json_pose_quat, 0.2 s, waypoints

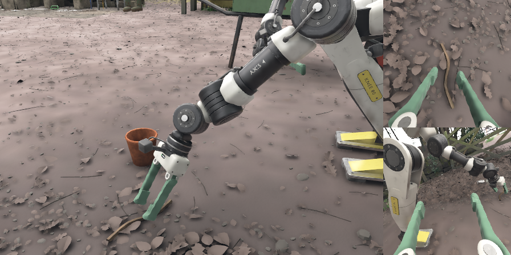R 344 38 287, -26 96 -7, 95 25 -18, 124. L 631 468 42, 38 36 -85, 69 -73 0, 52. Camera 347 1045 563, 25 -87 -43, -96 -27 -1
{"right": {"position": [0.344, 0.038, 0.287], "rotation": [0.576, -0.494, -0.539, -0.365], "gripper": 0.124}, "left": {"position": [0.631, 0.468, 0.042], "rotation": [0.100, -0.893, -0.357, -0.255], "gripper": 0.052}}

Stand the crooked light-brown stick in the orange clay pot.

{"left": {"position": [0.631, 0.469, 0.037], "rotation": [0.101, -0.893, -0.357, -0.254]}}
